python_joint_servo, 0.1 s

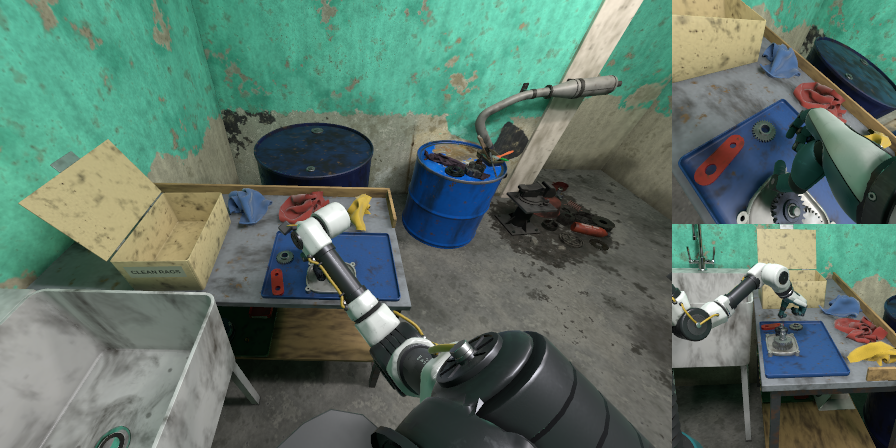R joints 19 18 98 17 -76 23, 547 -318 879, 6 21 -97, 96 -28 -1, 23, tips 17 20 107, 16 73 108, 7 43 74, -10 41 65, -21 40 59. Torso joints 364. Base. Head -39 41. Camera 70 -57 1473, 57 -48 -67, -63 -78 2
arm.servo_j([0.336, 0.312, 1.704, 0.298, -1.333, 0.405])
arm.gripper.move(0.023)
arm.move_thumb(0.017, 0.020, 0.107)
arm.move_index(0.016, 0.073, 0.108)
arm.move_middle(0.007, 0.043, 0.074)
arm.move_ring(-0.010, 0.041, 0.065)
arm.move_little(-0.021, 0.040, 0.059)
torso.move(0.364)
base.move(0.000, 0.000, 0.000)
head.move(-0.682, 0.711)

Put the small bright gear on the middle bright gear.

arm.servo_j([0.431, 0.188, 1.490, 0.119, -1.210, 0.492])
arm.gripper.move(0.018)
arm.move_thumb(0.017, 0.024, 0.106)
arm.move_index(0.016, 0.070, 0.107)
arm.move_middle(0.007, 0.044, 0.073)
arm.move_ring(-0.010, 0.040, 0.066)
arm.move_little(-0.021, 0.039, 0.059)
